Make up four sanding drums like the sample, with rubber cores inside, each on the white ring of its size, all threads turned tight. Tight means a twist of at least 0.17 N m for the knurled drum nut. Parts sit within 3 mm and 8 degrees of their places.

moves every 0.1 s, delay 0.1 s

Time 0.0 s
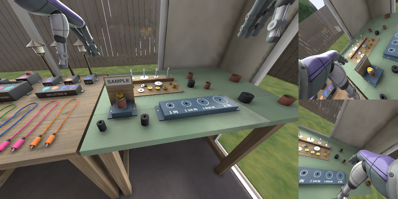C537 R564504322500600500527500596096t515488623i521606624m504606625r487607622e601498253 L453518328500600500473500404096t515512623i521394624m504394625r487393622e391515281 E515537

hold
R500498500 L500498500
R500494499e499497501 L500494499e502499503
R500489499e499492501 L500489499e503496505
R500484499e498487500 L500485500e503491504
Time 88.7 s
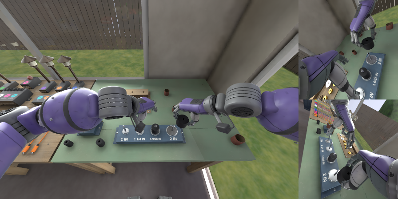C548 R537596309500600500425500566044t515517624i524575625m506576625r490543556e621543258 L496595311501600501439501421096t516512623i524394624m507394625r490460566e407562283 E500548

R489506499 L479497501
R495507499 L487499501
R499505500 L495500500500501500500
L499500500
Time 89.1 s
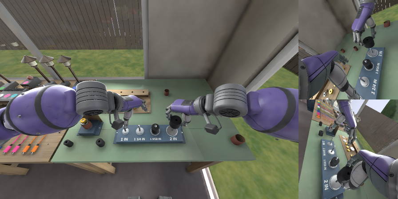C548 R531598309500600500423500564044t515517624i524575625m506576625r490543556e618546263 L486594312500600500436500423096t516512623i524394624m507394625r490460566e397557275 E500548

hold
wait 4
R500500500
R501502500
R501503501
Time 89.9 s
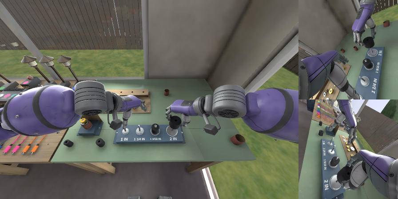C548 R531599309500600500423500564044t515517624i524575625m506576625r490543556e618546263 L486594312500600500436500423096t516512623i524394624m507394625r490460566e397557275 E500548

R500503501
R499503500
R500503499
R500503499t500514498m501493499
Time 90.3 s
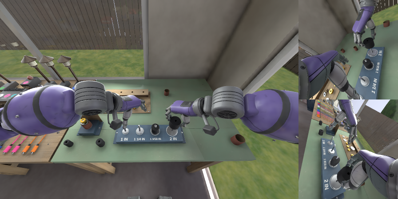C548 R531600309500600500423500564044t515517624i524575625m506576625r490543556e618547263 L486594312500600500436500423096t516512623i524394624m507394625r490460566e397557275 E500548

R500503500
R500503500
R500503500
R500503500
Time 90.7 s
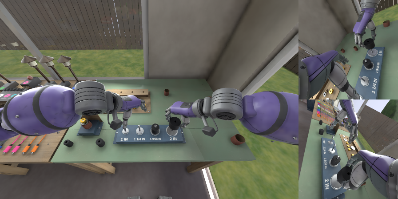C548 R531601309500600500423500564044t514517624i524575625m507576626r490543556e618548262 L486594312500600500436500423096t516512623i524394624m507394625r490460566e397557275 E500548

R500504500
R500505500
R500505500
R500505500
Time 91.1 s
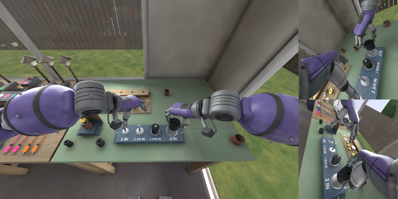C548 R531603309500600500423500564044t514517624i524575625m507576626r490543556e618548262 L486594312500600500436501423096t516512623i524394624m507394625r490460566e397557275 E500548

R500505500
R500505500
R500505500
R500505500
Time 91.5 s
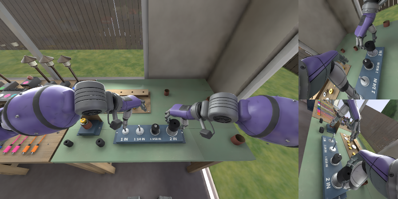C548 R531606309500600500423500564044t514517624i524575625m507576626r490543556e617550262 L486594312500600500436500423096t516512623i524394624m507394625r490460566e397557275 E500548

R500505500
R500505500
R500505500t502513498
R500505500
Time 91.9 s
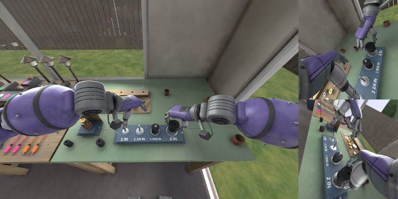C548 R531608309500600500423500564044t514517624i524575625m507576626r490543556e617551262 L486594312500600500436500423096t516512623i524394624m507394625r490460566e397557275 E500548

R500505500
R500505500
R500505500
R500505499
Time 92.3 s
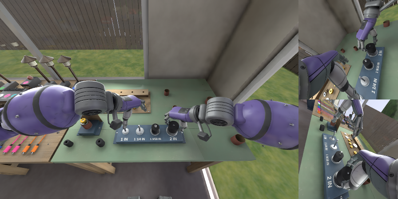C548 R531610309500600500423500564044t515517624i524575625m507576626r490543556e617552262 L486594312500600500436500423096t516512623i524394624m507394625r490460566e397557275 E500548

R500505499
R500505500
R500506500
R500506500
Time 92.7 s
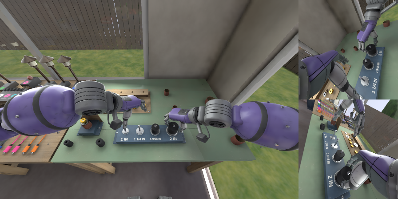C548 R531613309500600500423500564044t515517624i524575625m507576626r490543556e617552262 L486594312500600500436500423096t516512623i524394624m507394625r490460566e397557275 E500548

R500505500
R500504500
R500503500
hold
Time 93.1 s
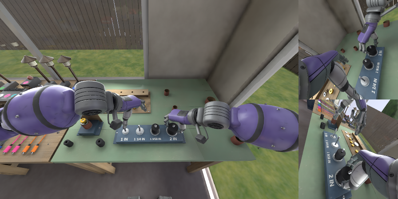C548 R531615309500600500423500564044t515517624i524575625m507576626r490543556e616553262 L486594312500600500436500423096t516512623i524394624m507394625r490460566e397557275 E500548

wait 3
Rm499493498
Rt501506500i500497500m500497499
R500501500500501500500t500499500i500501500m501500500
R500500500m500501500
R500499500t500499500i500502500m500502500
R500495500t500498500i500502500m500502500
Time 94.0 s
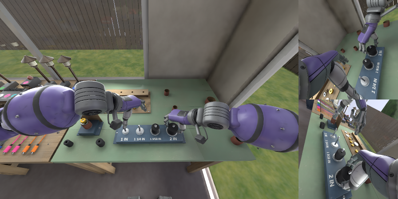C548 R531615309500600500424500565047t515515624i524576626m507577626r490543556e616554262 L486594312500600500436500423096t516512623i524394624m507394625r490460566e397557275 E500548

R500490500t500497500i500503500m500503500
R500481500t500491500i500509500m500509500r500498504
R500475500t500494500r500499505
R502477501m499505500r500500506e503486501
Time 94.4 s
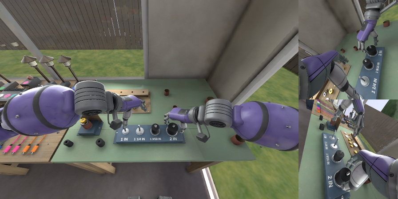C548 R531609309500600500424500565059t515509624i524583626m507583626r490542558e617551262 L486594312500600500436501423096t516512623i524394624m507394625r490460566e397557275 E500548

R505481503r500499506
R513484510
R522486518r500499503
R531486524
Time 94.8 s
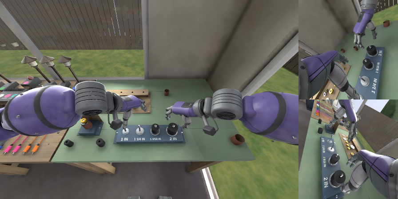C548 R535601313500600500424500565064t515507624i524586626m506586626r490540565e619545260 L486594312500600500436500423096t516512623i524394624m507394625r490460566e397557275 E500548

R536488528r500500501
R538490529
R536492528500499500500
R530493524
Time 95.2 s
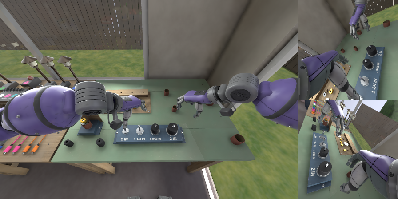C548 R548596323500600500424500565064t515507624i524586626m506586626r490540566e621542257 L486594312500600500436501423096t516512623i524394624m507394625r490460566e397557275 E500548

R524496519
R516498513500500500500
R510498508
hold
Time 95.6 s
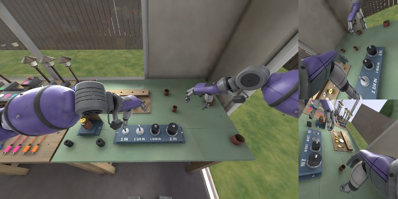C548 R559594331499600500423499564064t515507624i524586626m506586626r490540566e622541257 L486594312500600500436501423096t516512623i524394624m507394625r490460566e397557275 E500548

R501500501
hold
hold
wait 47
L497499500500502500500t499492502i500502501m500503500
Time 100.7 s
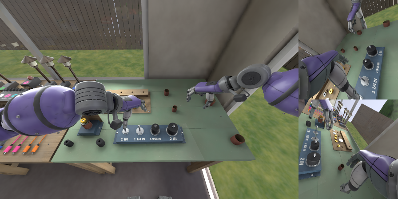C548 R560594332499600500423500564064t515507624i524586626m506586626r490540566e622541257 L486594312500600500436500423096t516512623i524394624m507394625r490460566e397557275 E500548

L493498499500504501500t499486502i500508501m500509500
L487496497500508500500t500484501i500512501m500512500
L480494495500512500500t500488500i500510500m500512500
L470492494499515500500t500490499m500512500
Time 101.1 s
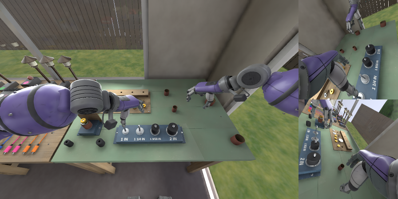C548 R560594332499600500423499564064t515507624i524586626m506586626r490540566e621541257 L483593311500600500431500428083t515500625i523403627m507402625r490460566e394555273 E500548

L462491492499517500500t500488500i500506499m500512500
L455490491500516500500t500486500i500510500m500512500
L451490490500513500500t500494500i500511500m500512500
L449492489500509500500t500497500i500511500m500506500
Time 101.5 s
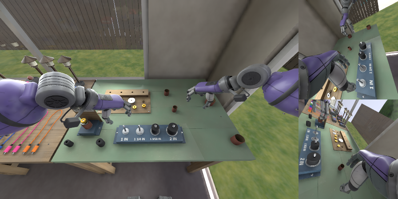C548 R560594332499600500423499564064t515507624i524586626m506586626r490540566e622541257 L464589307500600500415500448052t515483624i523415626m507419625r490460566e380541253 E500548

L449494489500505500500t500498500i500510500m500505500
L450497490499499500500i500505500m500503500
L450499490499494500500t500497500i500503500
L450502489500489500500t500497500i500503500m500502500
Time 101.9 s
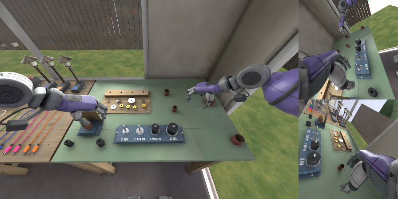C548 R560594332499600500423499564064t515507624i524586626m506586626r490540566e622541257 L445587303500600500412500452042t515481624i523426626m507425625r490460566e375532237 E500548

L452505489500486500500t500499500i500501500e502475459
L457508491500483501500
L464510493500482501500
L468513493499482500500
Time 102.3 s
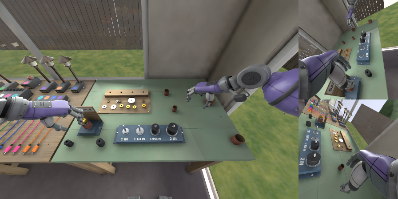C548 R560594332499600500423499564064t515507624i524586626m506586626r490540566e622541257 L422589299500600501426500432038t515480624i523427626m506427625r490460566e377518217 E500548

L471515494499482500500
L473519495500482500500
L475524495500482501500
L478531495500483501500
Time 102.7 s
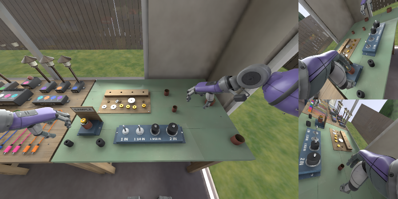C548 R560594332499600500423499564064t515507624i524586626m506586626r490540566e622541257 L411595296500600500445500417038t515480624i523427626m506427625r490460566e378515213 E500548

L482535496500485500500
L489534498500490500500
L494531498500494500500
L497522499
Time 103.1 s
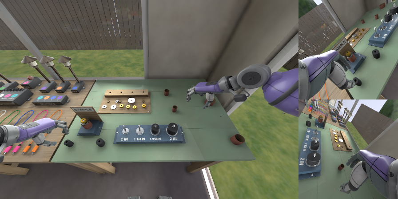C548 R560594332499600500423500564064t515507624i524586626m506586626r490540566e622541257 L403611294500600500465500407038t515480624i523427626m506427625r490460566e377517218 E500548

L499513500
L499506500
hold
L500500500
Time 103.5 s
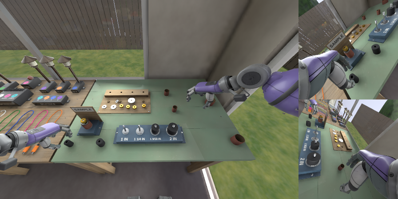C548 R560594332499600500423499564064t515507624i524586626m506586626r490540566e622541257 L403616294500600500466500406038t515480624i523427626m506427625r490460566e376519219 E500548

hold
hold
L499504501
L499509502
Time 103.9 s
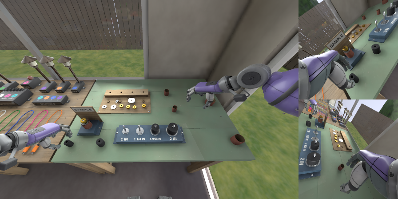C548 R560594332499600500423500564064t515507624i524586626m506586626r490540566e622541257 L403616294500600500466500406038t515480624i523427626m506427625r490460566e376520219 E500548

L499512501
L499512500
L500512500
L500509500t500498500i500504500m500503500
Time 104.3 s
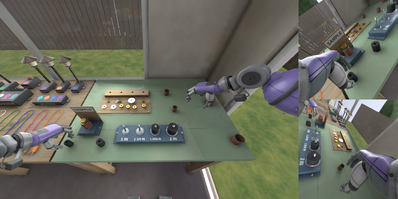C548 R560594332499600500423500564064t515507624i524586626m506586626r490540566e622541257 L402621295500600500466500406038t515480624i523427626m506427625r490460566e376522221 E500548

L500506500t500492500i500510500m500508500
L499503500t500488500i500512500m500512500
Li500507500m500505500
L500501500t500496500i500504500m500505500
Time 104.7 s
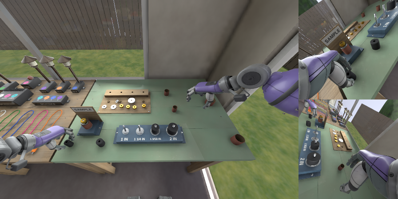C548 R560594332499600500423500564064t515507624i524586626m506586626r490540566e622541257 L402624295500600500466500406021t515472625i524436626m507436625r490460566e375524222 E500548

Lt500498499i500503499m500501499
Lt501493497i499506498m500504498r500500498
Lt501487496i499507497m499505497r500500497
Li499506498
